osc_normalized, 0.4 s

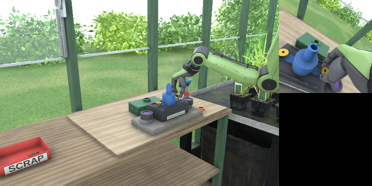R 500 -301 131, 2 3 -100, 84 -54 0, 17, tips 15 32 124, 23 63 125, 6 64 125, -10 43 56. Base. Camera 224 755 486, 40 -87 -31, -91 -41 -2

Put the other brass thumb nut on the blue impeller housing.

[0.001, -0.002, -0.040, 0.000, 0.001, 0.015, 0.96, 0.000, 0.000, 0.000, 0.000, 0.000, 0.000, 0.000, 0.000, 0.000, 0.000, 0.000, 0.000, 0.000, 0.000, 0.000]
